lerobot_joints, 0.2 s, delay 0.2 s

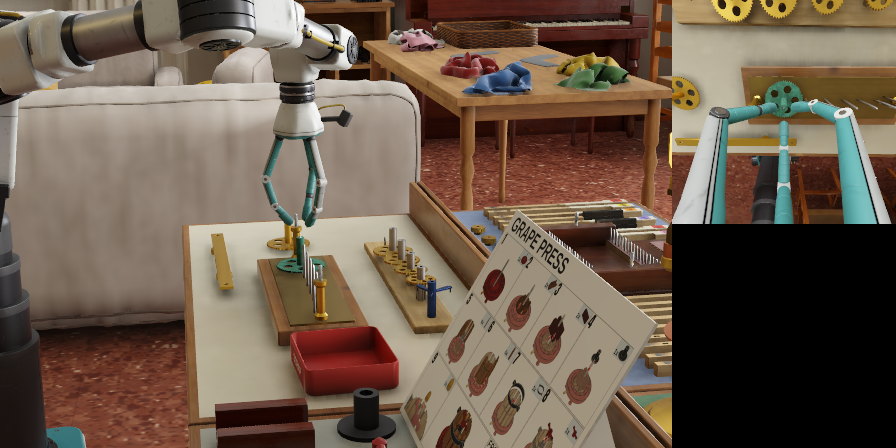R joints 116 42 -117 100 -79 74 0, 536 -151 125, 1 0 -100, -61 -80 0, 26, tips 0 -19 200, 17 9 200, -17 10 199. Torso joints 257. Camera 84 -1965 616, 26 93 -26, 96 -28 -2
{"j1.pos": 115.9, "j2.pos": 42.3, "j3.pos": -117.0, "j4.pos": 99.7, "j5.pos": -78.9, "j6.pos": 74.2, "j7.pos": -0.1, "grip.pos": 15, "thumb_x.pos": 0.0, "thumb_y.pos": -19.3, "thumb_z.pos": 199.6, "index_x.pos": 16.9, "index_y.pos": 9.3, "index_z.pos": 199.9, "middle_x.pos": -17.1, "middle_y.pos": 9.7, "middle_z.pos": 199.4, "t1.pos": 257.2}

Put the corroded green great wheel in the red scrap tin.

{"j1.pos": 115.1, "j2.pos": 42.3, "j3.pos": -117.2, "j4.pos": 99.7, "j5.pos": -79.4, "j6.pos": 73.6, "j7.pos": 0.0, "grip.pos": 15, "thumb_x.pos": 0.0, "thumb_y.pos": -18.9, "thumb_z.pos": 199.6, "index_x.pos": 16.7, "index_y.pos": 9.1, "index_z.pos": 199.8, "middle_x.pos": -17.1, "middle_y.pos": 9.9, "middle_z.pos": 199.3, "t1.pos": 257.2}
